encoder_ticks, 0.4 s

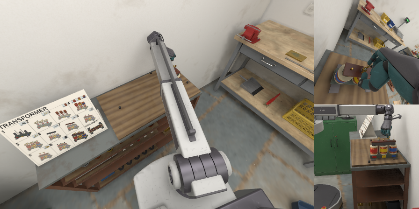R joints 7 90 297 -37 -91 91, 820 -208 173, 0 0 -100, -14 -99 0, 12, tips 18 26 104, 17 71 105, 7 36 87, -8 31 78, -18 33 70. Torso joints 689. Base. Camera 23 148 837, 54 -18 -82, -32 -95 0
2128,3076,297,1627,1011,3079,12,18,26,104,17,71,105,7,36,87,-8,31,78,-18,33,70,689,0,0,2048

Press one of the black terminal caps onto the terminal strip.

2113,3098,260,1634,1075,2958,8,18,26,104,17,69,105,6,36,86,-9,31,78,-17,33,70,688,0,0,2048
